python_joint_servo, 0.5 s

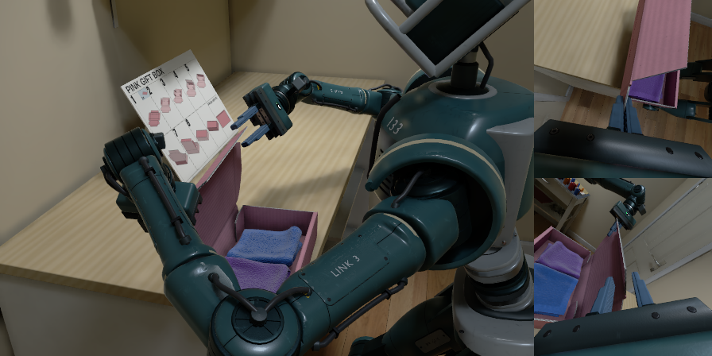R joints 49 58 -43 120 -64 38 -99, 438 -78 1041, 25 95 -20, 51 4 86, 31. L joints 75 65 -58 108 110 -86 -40, 433 225 985, 5 -51 -86, -100 -10 0, 2. Torso joints 317. Base. Camera 42 874 1441, 31 -84 -44, -94 -33 -2
right.servo_j([0.859, 1.015, -0.750, 2.099, -1.110, 0.670, -1.724])
right.gripper.move(0.031)
left.servo_j([1.312, 1.127, -1.017, 1.876, 1.922, -1.506, -0.703])
left.gripper.move(0.002)
torso.move(0.317)
base.move(0.000, 0.000, 0.000)

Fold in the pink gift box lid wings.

right.servo_j([0.974, 1.062, -0.746, 2.010, -0.969, 0.881, -1.488])
left.servo_j([1.312, 1.128, -1.017, 1.879, 1.919, -1.504, -0.703])
left.gripper.move(0.000)
